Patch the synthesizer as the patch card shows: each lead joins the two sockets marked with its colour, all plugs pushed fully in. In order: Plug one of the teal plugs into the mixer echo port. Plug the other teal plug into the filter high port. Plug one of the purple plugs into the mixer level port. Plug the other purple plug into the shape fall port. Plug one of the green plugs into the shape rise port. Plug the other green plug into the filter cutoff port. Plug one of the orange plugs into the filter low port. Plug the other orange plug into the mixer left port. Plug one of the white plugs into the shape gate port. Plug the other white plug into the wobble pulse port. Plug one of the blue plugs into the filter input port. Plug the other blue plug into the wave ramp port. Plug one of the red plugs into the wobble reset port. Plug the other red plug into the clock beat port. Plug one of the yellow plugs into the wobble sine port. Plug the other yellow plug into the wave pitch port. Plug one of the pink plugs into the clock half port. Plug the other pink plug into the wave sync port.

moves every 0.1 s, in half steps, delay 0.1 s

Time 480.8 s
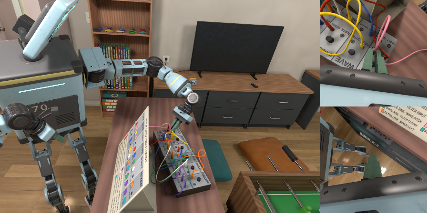C534 R407654400533585541578500438000e328621332 L525682455447575459440500580007e496615522

L500520500
L500500500
hold
hold
hold
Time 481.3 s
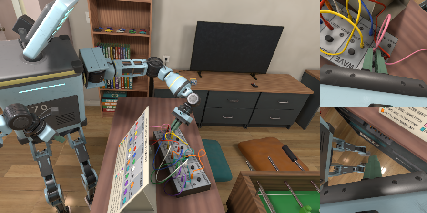C534 R408654400533585541578500438000e328621332 L525682455447575460440500580007e496615522

hold
hold
L500502500
L500504500
L500506500
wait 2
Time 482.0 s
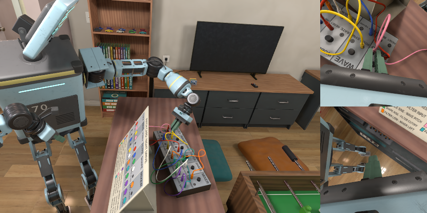C534 R407654400533585541578500438000e328621332 L525682455447575459439500580007e496615522

L502512500
L502516500502500498500
L502522500
L504528501
hold
L504526501505500495500
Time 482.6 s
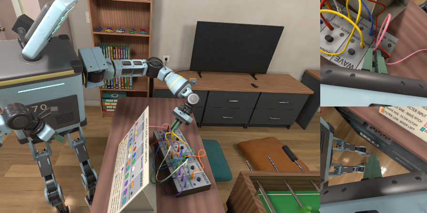C534 R407654400533585541578500438000e328621332 L525682455446574459440500580008e496616521

hold
L502524500
L502524500
L502526500505500495500
L502530500506500493500
